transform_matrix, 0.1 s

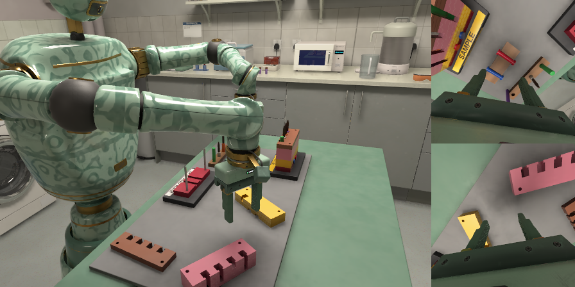R 610 -143 75, 0 -1 -100, -57 -82 1, 62. L 499 221 90, -1 0 -100, -93 -37 1, 71. Base. Camera 781 -664 468, -37 84 -39, 92 39 -3
right matrix: 0.822 -0.570 -0.002 0.610 -0.570 -0.822 -0.005 -0.143 0.001 0.005 -1.000 0.075; gripper: 0.062
left matrix: 0.374 -0.927 -0.009 0.499 -0.927 -0.374 0.000 0.221 -0.003 0.008 -1.000 0.090; gripper: 0.071
base: 0.000 0.000 0.000

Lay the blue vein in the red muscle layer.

right matrix: 0.822 -0.570 -0.002 0.610 -0.570 -0.822 -0.006 -0.143 0.001 0.006 -1.000 0.075
left matrix: 0.087 -0.996 -0.009 0.507 -0.996 -0.087 0.002 0.243 -0.003 0.009 -1.000 0.074
